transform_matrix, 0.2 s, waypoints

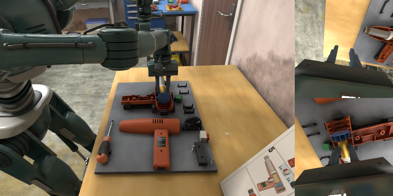R 471 89 69, 1 -5 -100, -100 -1 -1, 28. L 405 334 163, 0 0 -100, -1 -100 0, 36. Base. Camera 419 -579 497, -2 82 -57, 100 -1 -4
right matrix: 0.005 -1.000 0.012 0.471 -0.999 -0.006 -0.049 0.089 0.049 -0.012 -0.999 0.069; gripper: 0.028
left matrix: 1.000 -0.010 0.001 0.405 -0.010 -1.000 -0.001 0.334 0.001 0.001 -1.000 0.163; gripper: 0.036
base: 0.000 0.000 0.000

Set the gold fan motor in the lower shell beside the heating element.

right matrix: 0.006 -1.000 0.013 0.470 -0.998 -0.007 -0.061 0.089 0.061 -0.013 -0.998 0.067; gripper: 0.022
